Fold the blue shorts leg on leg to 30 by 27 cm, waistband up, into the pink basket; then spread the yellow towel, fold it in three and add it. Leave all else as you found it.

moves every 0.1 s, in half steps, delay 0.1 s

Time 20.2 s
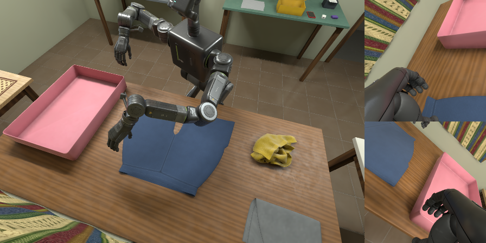C556 R420676483501600501476501403056t515512624i521582625m504582625r488583622l473584609e423647582 L436682345501600500585499553055t515488624i521418626m504418625r488418622l472416609e530660369

R525508428499468502500 L500520472499508502500
R528512427499468502500 L500520472500508500500
R528516427499468502500 L498522473500508500500
R532520428500466500500e450520422 L497522475500506500500
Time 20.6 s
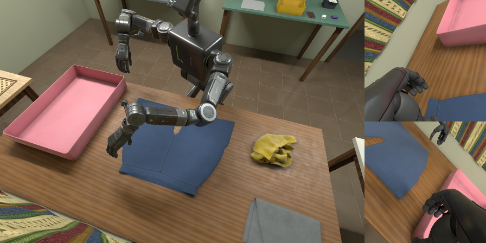C556 R425678468500600500498500400056t515512624i521582625m504582625r488583622l473584609e411651566 L435686339500600500588500548055t515488624i521418626m504418625r488418622l472416609e529661369

R532522431500466500500 L499522476500504500500
R533522434499468502500 L500522477500504500500
R532526438499470502500 L501524480499504502500
R529528444500470500500 L499524482500504503500
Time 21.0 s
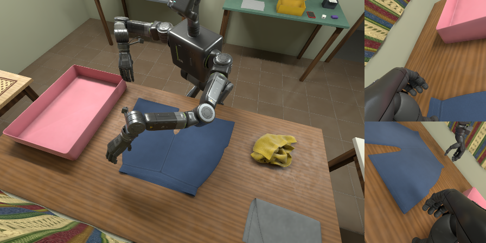C556 R431683455500600500520500402056t515512624i521582625m504582625r488583622l473584609e403655550 L435691335501600500589500545055t515488624i521418626m504418625r488418622l472416609e528663370

R526530449498470499500 L499526482500504500500
R523528455498472499500 L499526482500504500500
R520530459500474500500 L501526483500504500500
R516532467500480500500 L501524486500504500500
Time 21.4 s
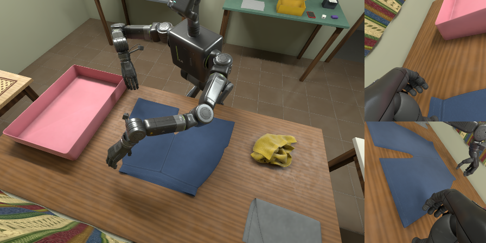C556 R435689446500600501538500408056t515512624i521582625m504582625r488583622l473584609e401660539 L434697331500600500591500542055t515488624i521418626m504418625r488418622l472416609e527664371

R514534473499484502500 L500522487500504500500
R512536479499486502500 L499522489499504502500
R511538480500488500500 L502520488
R508540483498490499500 L503520490500502500500
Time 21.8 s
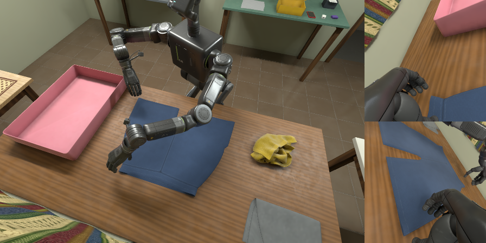C556 R437697441500600501547501412056t515512624i521582625m504582625r488583622l473584609e400664533 L434702328500600500592500540055t515488624i521418626m504418625r488418622l472416609e525666372

R508540486498490499500 L502518491500502500500
R506538489500490500500e502512488 L501518493500504500500
R506532489500492500500 L499514494
R503518493499494502500 L501508496
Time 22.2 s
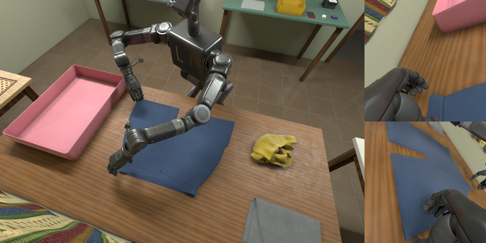C556 R438704438500600501553500415056t515512624i521582625m504582625r488583622l473584609e401667530 L434705326500600500592500538055t515488624i521418626m504418625r488418622l472416609e524666373

hold
R502500501
hold
hold
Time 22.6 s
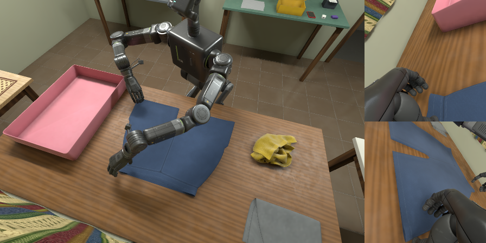C556 R438706438500600500554500416056t515512624i521582625m504582625r488583622l473584609e401668530 L434706326500600500592500538055t515488624i521418626m504418625r488418622l472416609e524666373

hold
hold
R500498503 L503494503
hold
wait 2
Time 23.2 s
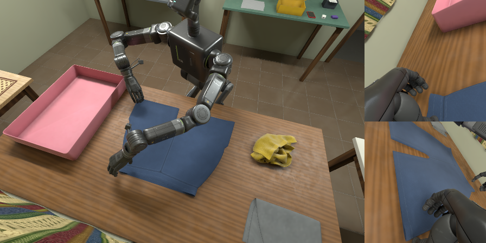C556 R438706438500600500554500416056t515512624i521582625m504582625r488583622l473584609e401668530 L434705326500600500592500538055t515488624i521418626m504418625r488418622l472416609e524666373

R503502500 L500502500
R504508498 L497508500
R505514497 L496514499
R505518497 L494518498
R505522497 L496520499
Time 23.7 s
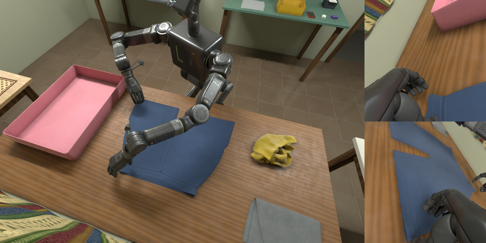C556 R439708437500600500554500416056t515512624i521582625m504582625r488583622l473584609e401669530 L433708326500600500592500538055t515488624i521418626m504418625r488418622l472416609e522667374

R504522498 L496520502
R503522500 L502520501
R502520501 L502520501
R502518501 L502518501
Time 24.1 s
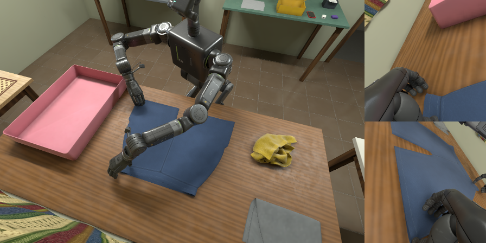C556 R439713437500600500554500416056t515512624i521582625m504582625r488583622l473584609e402671530 L432713326500600500592500538055t515488624i521418626m504418625r488418622l472416609e521668375

R502512501 L502514501
R502506501 L502508501
R502502501
R502502501
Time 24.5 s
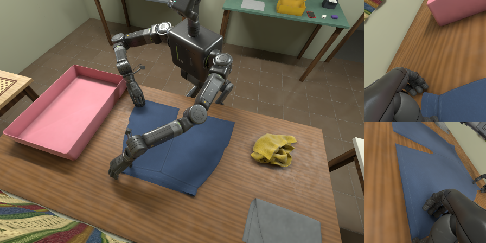C556 R439715437500600500554500416055t515512624i521582625m504582625r488583622l473584609e402672530 L432715326500600500592500538055t515488624i521418626m504418625r488418622l472416609e521669375

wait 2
R503502500t500506500i500495500m500495500r500495500l500495500 L503500503t500495500i500505500m500505500r500505500l500505500
R504502498 L506502502
R505502497i500495500r500495500l500495500 L507502503i500505500m500505500r500505500l500505500
R503502497t500504500i500495500m500495500r500495500l500495500 L507502503t500495500i500505500m500505500r500505500l500505500
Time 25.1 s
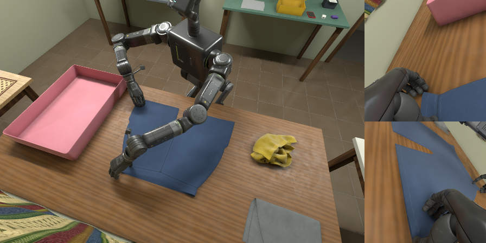C556 R439715437500600499554499416049t515515624i521579625m504579625r488579622l473581609e402672530 L432715326500600500592500538050t515487624i521422626m504422625r488421622l472419609e521669375

R503502497t500504500i500495500m500495500r500495500l500495500 L507502503i500505500m500505500r500505500l500505500
R504502498i500495500r500495500l500495500 Lt500496500i500506500m500505500r500505500l500505500
R504504498t500504500i500495500m500495500r500495500l500495500 L506502502t501496500i500506500m500505500r500505500l500505500
R504504498t500504500i500495500m500495500r500495500l500495500 L509502502t501495500i500506500m500505500r500505500l500505500
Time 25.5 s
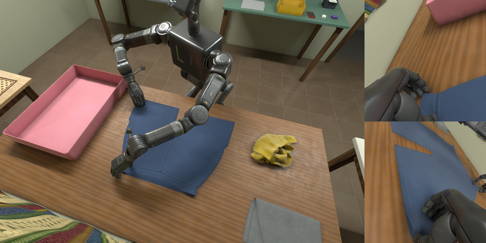C556 R440715436500600499554499416040t515519624i521574625m504574625r488573622l473574609e402672528 L433715326500600500592500538040t514483624i521429626m504428625r488428622l472426609e522670374

R504504498t500504500i500495500r500495500l500495500 Li500506500m500505500r500505500l500505500
R504504498t500504500i500495500m500495500r500495500l500495500 L507502503t500495500i500506500m500505500r500505500l500505500
Rt500505500i500494500m500495500r500495500l500495500 Lt500495500i500506500m500505500r500505500l500505500
R504504498t500505500i500494500m500495500r500495500l500495500 L506502502t500495500i500507500m500505500r500505500l500505500
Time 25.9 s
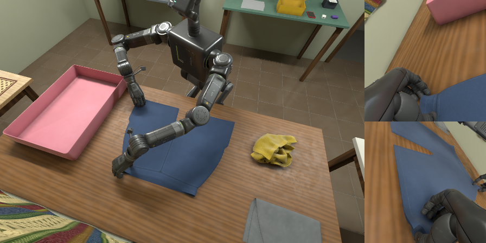C556 R441715435500600499554499416032t515523624i521570626m504570625r488566622l472568609e402673527 L434715327500600500592500538030t515479624i521435626m504434625r488434622l472432609e524671374

R504504498t500505500i500494500m500495500r500495500l500495500 L506502502t500494500i500507500m500505500r500505500l500505500
R503504497t500505500i500493500m500495500r500495500l500495500 L507502503t500494500i500507500m500505500r500505500l500505500
R501504498t500505500i500493500m500495500r500495500l500495500 L507502503t500493500i500507500m500506500r500505500l500505500
R503504500t500505500i500493500m500495500r500494500l500495500 Lt501493500i500507500m500506500r500505500l500505500e509498495
